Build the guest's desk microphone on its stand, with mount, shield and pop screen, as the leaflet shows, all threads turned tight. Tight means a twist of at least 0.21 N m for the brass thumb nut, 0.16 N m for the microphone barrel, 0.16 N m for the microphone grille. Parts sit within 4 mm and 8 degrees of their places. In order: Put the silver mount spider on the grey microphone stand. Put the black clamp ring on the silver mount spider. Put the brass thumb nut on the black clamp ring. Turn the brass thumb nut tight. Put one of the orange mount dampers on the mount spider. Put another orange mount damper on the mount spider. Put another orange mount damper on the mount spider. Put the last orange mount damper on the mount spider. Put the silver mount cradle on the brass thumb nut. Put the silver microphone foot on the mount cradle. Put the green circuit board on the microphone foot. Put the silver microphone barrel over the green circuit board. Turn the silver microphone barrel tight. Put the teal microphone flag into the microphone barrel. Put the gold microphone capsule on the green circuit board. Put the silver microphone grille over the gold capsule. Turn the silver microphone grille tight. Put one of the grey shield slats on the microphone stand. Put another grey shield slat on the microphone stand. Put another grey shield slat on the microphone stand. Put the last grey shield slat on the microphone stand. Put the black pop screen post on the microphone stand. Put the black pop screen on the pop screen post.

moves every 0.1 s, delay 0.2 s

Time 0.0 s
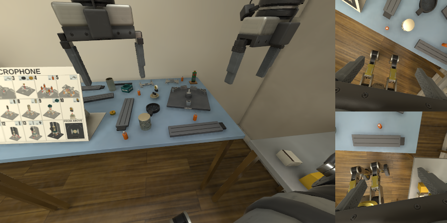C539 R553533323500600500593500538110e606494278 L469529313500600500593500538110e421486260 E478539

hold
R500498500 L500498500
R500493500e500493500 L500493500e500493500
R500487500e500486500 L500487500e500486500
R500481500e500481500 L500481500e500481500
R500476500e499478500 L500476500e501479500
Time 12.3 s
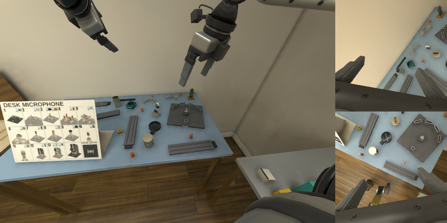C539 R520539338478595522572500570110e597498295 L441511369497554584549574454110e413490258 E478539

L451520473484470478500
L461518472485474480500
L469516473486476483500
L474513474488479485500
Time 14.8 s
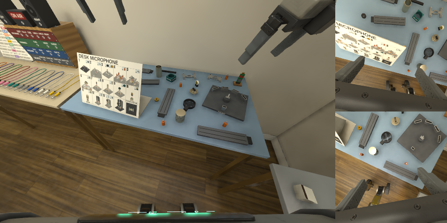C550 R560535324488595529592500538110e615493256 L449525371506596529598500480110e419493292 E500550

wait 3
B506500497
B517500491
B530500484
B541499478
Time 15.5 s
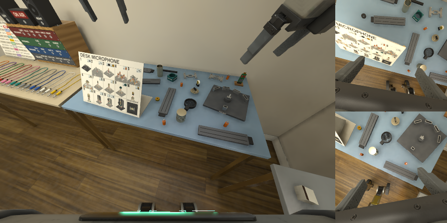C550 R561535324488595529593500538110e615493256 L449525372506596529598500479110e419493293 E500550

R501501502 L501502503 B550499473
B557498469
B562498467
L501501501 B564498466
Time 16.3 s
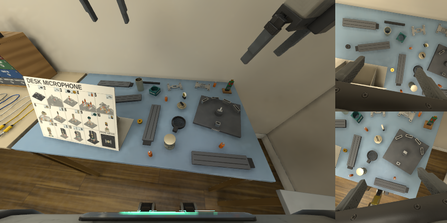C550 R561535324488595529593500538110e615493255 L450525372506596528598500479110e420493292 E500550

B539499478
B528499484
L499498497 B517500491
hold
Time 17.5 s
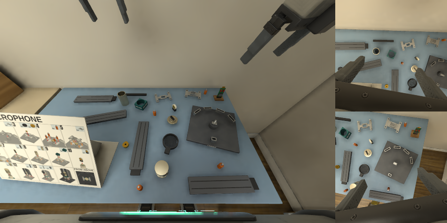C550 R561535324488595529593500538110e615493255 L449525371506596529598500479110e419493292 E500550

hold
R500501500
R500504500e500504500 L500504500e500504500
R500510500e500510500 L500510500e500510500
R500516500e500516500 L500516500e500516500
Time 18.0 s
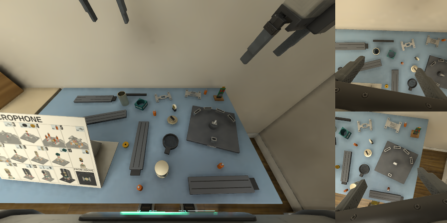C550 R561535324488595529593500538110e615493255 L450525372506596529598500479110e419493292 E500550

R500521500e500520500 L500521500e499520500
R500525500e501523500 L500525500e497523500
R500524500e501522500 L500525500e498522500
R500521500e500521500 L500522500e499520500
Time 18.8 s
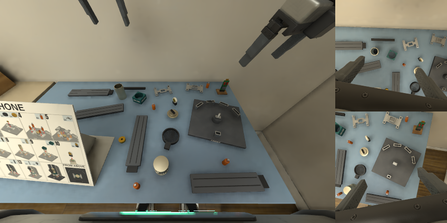C550 R561537324488595529593500538110e615494255 L450527372506596529598500479110e419494292 E500550

R500520500e500520500 L500520500e500520500
R500519500e500519500 L500519500e501519500
R500519500e500519500 L500519500e500519500
R500518500e500519500 L500518500e500519500
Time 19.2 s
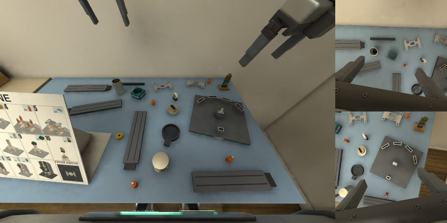C550 R561537324488595529593500538110e615494256 L450527372506596529598500479110e419494292 E500550

R500519500e500519500 L500519500e500519500
R500519500e500519500 L500519500e500519500
R500519500e500519500 L500518500e500519500
R500518500e500519500 L500518500e501518500
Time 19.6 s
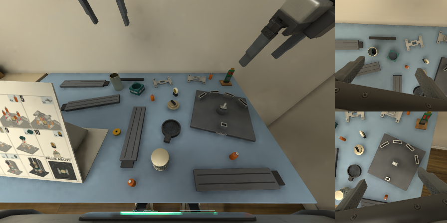C550 R561537324488595529593500538110e615494256 L450527372506596529598500479110e419494292 E500550

R500515500e499518499 L500516500e502517499
R500510500e498513499 L500510500e503514500
hold
hold
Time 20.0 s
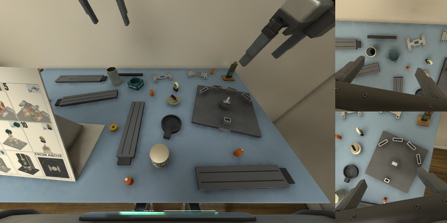C550 R561536324488595529593500538110e615494255 L450526372506596529598500479110e419493292 E500550

hold
L500501500
hold
R499501501
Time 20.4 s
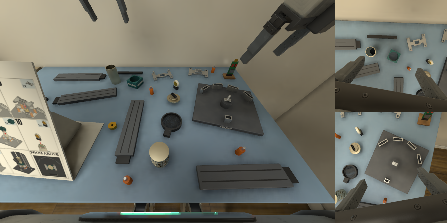C550 R561535324488595529593500538110e615493255 L450525372506596529598500479110e420493292 E500550

R493504505e498502507
R485508510501501500500e495502515
R475515518503501501500e488497522
R466520525503501501500
R461523529503502501500
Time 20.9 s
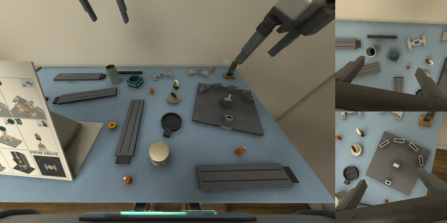C550 R557537326488595529593500537110e614493259 L450525372506596529598500479110e420493292 E500550

R458523530504502501460
R458524530504502501460e466494533
R458524530504502502460e463496532
R457524531505502502460
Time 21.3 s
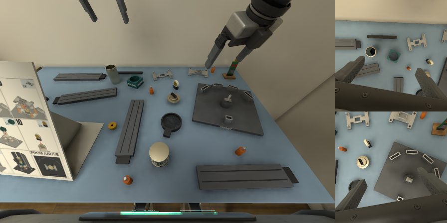C550 R541546338488593534594499535108e603490273 L450525372506596529598500479110e419493292 E500550

R457523531505502501464
R458523530504502501500
R458524530504501502500e458512526
R458524531504501502500e456515524
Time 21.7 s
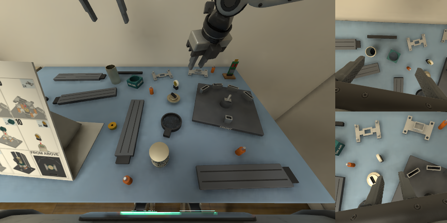C550 R523557351487591540595499532032e585490287 L450525372506596529598500479110e419493292 E500550

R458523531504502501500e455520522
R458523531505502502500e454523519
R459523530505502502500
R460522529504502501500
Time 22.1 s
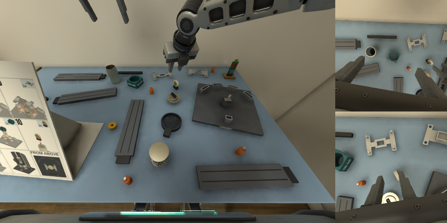C550 R504567364487589544595499530032e566498298 L450525372506596529598500479110e419493292 E500550

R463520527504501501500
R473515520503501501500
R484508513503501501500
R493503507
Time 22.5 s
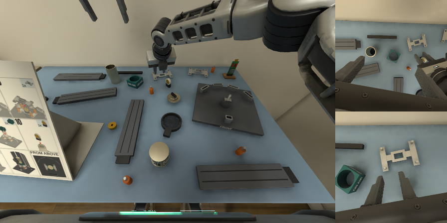C550 R487577377486586549596500528032e547511303 L450525372506596529598500479110e420493292 E500550

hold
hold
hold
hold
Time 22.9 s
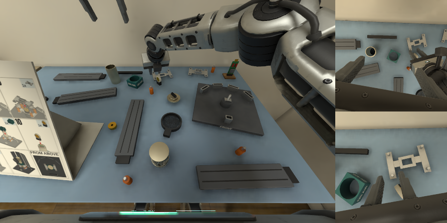C550 R482579380486585551596500527032e541515304 L450525372506596529598500479110e420493292 E500550

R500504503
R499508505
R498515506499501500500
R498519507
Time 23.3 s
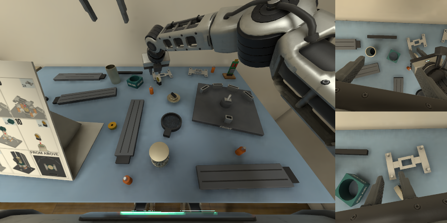C550 R482580381486585551596500527032e541516304 L450525372506596529598500479110e420493292 E500550

R499520507
R499516505
R500511503
R499506502
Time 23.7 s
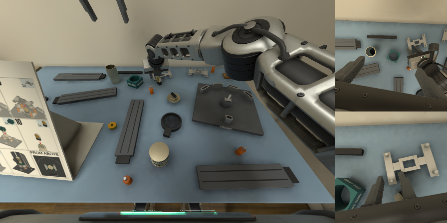C550 R482588384486585551597500526032e537523304 L450525372506596529598500479110e420493292 E500550

R500503501
hold
R501500500500500500480
hold
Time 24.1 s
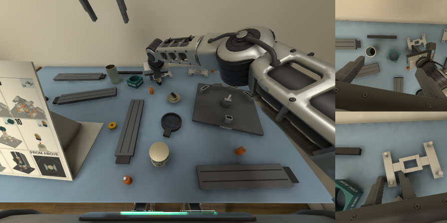C550 R481590384486585551597500526032e536527304 L450525372506596529598500479110e420493292 E500550

hold
hold
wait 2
R500496500
R500490500
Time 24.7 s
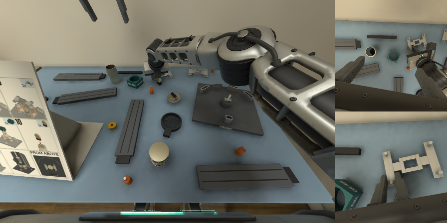C550 R482590384486585551597500526017e536526304 L450525372506596529598500479110e420493292 E500550

R503483497
R508479493500501500500
R519477485500503500500
R529479476500505500500
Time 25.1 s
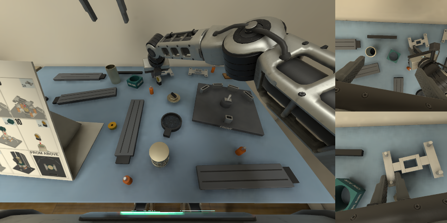C550 R483585383486585551597500526017e537524304 L450525372506596529598500479110e420493292 E500550

R537482469499506500500
R540484466499506499500
R542484465499507499500e540465485
R542485465499508500500e538468482
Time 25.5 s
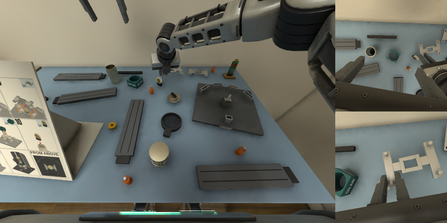C550 R496577372490585552598501518017e553508303 L450525372506596529598500479110e420493292 E500550

R543487464499510500500e538479483
R544490464499512499500e540488483
R544492464499514499500e537489481
R544494464500515499500
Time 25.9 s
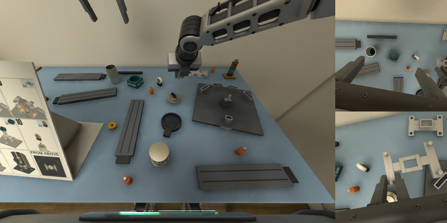C550 R514571357497585552600500505017e571496296 L450525372506596529598500479110e419493292 E500550

R545496463500514499500e538498479
R545496464500512500500e541503477
R542498467500510500500e539508477
R536499470501509499500e534512480
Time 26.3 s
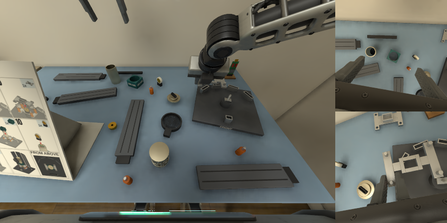C550 R533568341508585552599500485017e588492287 L450525372506596529598500479110e420493292 E500550

R525503479501507499500
R515506488
R507507495
R502506499499501499500
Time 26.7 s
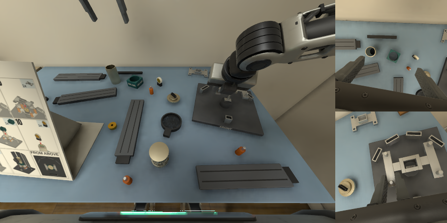C550 R546568330513585552597501474017e602496278 L450525372506596529598500479110e419493292 E500550

hold
R500501500
hold
hold
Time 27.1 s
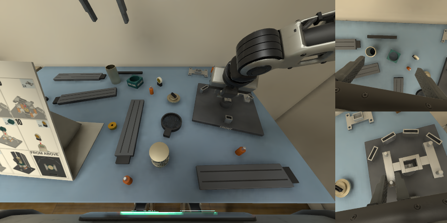C550 R548570329515585551596500473017e603497278 L450525372506596529598500479110e419493292 E500550

hold
R500502499501499500500
R501504499
R501505499500500500500e502507502
R500505500e503509503
R500505500e503509503
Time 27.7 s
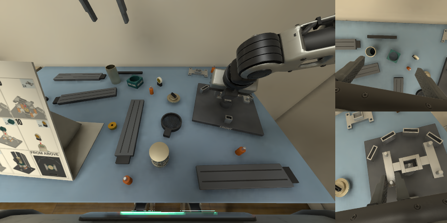C550 R548571329514585551596500474017e603498278 L450525372506596529598500479110e419493292 E500550

R500505500e502507503
R500505500
R500505500
R500505500
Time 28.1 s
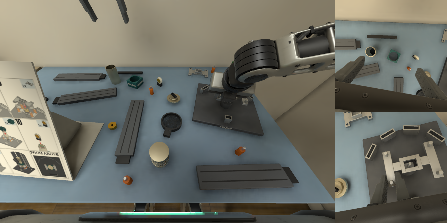C550 R548574329514585551596500474017e604502280 L450525372506596529598500479110e419493292 E500550

R500505500
R500505500
R499505500
R499505500
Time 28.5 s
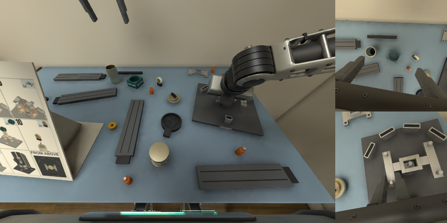C550 R548576329514585551596500474017e604503281 L450525372506596529598500479110e419493292 E500550

R500505500
R501506500
R500506500
R500505500
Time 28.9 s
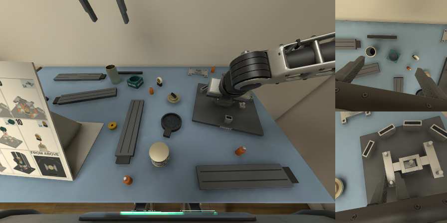C550 R548579329514585551596500474017e604504282 L450525372506596529598500479110e419493292 E500550

R500504500
R500504499
R500503499
hold
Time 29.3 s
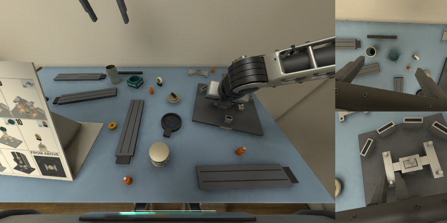C550 R548581329514585552596500473017e604506282 L450525372506596529598500479110e419493292 E500550

hold
R500500500500500500500
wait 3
R500500500500500500514
hold
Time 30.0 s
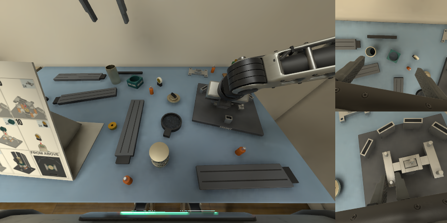C550 R548581329515584552596499474017e603506283 L450525372506596529598500479110e419493292 E500550

hold
hold
R500499500 L500497500
R500497498499500501500 L500491500
R499493499499499501500 L500485500
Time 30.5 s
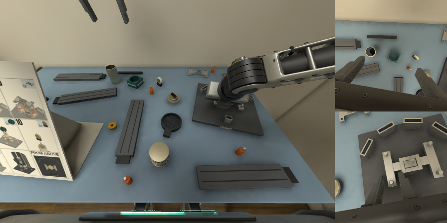C550 R548581329515584552596499473031e603506283 L450525372506596529598500479110e419493292 E500550

R497486503500498500500 L500483499
R496481512500495500500 L500486500
R494479525500491501500 L500492500
R492481537501489501500
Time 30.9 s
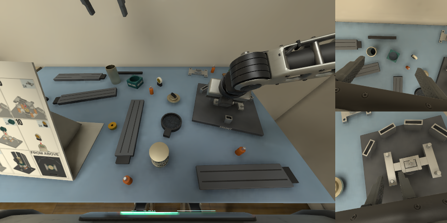C550 R547577329513585552597500475031e604504281 L449520371506596529598500479110e422492292 E500550

R491484545501487501500e494497505
R490488548502485501500e491499508
R491492550503485501500e490504511
R491496551503485501500e489509514
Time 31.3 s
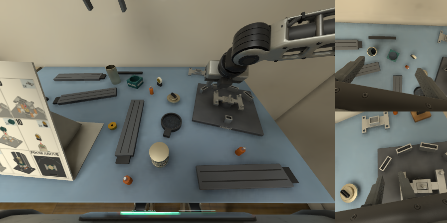C550 R544569344504584553600501491031e603503282 L450518371506596529598500479110e424491292 E500550

R491499551504485501500e487511516
R490502551505485501500e484514518
R490505551505485501500e482518519
R491508549505485501500e480521520
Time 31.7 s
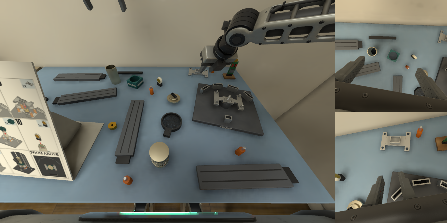C550 R540567366490582556599503514031e597506288 L450518371506596529598500479110e424491292 E500550

R492510546506486500500
R493510539506489500500
R495509527504493500500
R497506516502496500500
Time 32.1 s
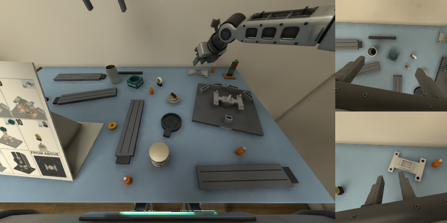C550 R536570388477578559594502535031e589515296 L450518371506596529598500479110e424491292 E500550

R498503507501498500500
hold
hold
hold
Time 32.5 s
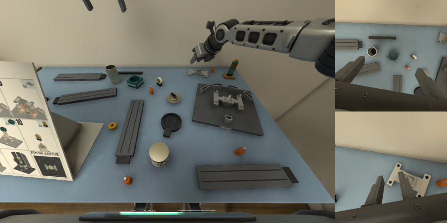C550 R534572396472575559591500542031e583521300 L450518371506596529598500479110e424491292 E500550

B496500502
B487500506
B475500510
B465500515
